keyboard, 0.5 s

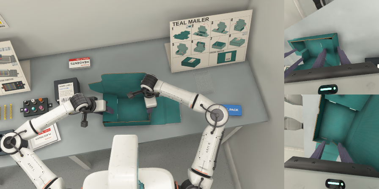R 27 1344 490, 0 100 -1, -19 1 98, 55. L -181 1356 458, 32 93 15, -95 32 1, 47. Base. Camera 1427, 0 93 38, 100 0 0

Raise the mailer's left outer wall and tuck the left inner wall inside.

L> f39 s1 i15 q5 j17 x1
